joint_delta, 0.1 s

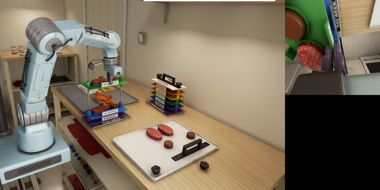R joints -91 -31 -77 113 -59 92 -4, 405 -87 219, 1 -1 -100, 3 -100 1, 3. Torso joints 468. Base. Camera -85 -985 546, 57 74 -36, 80 -60 6

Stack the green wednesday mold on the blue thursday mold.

R495490498506494499508497
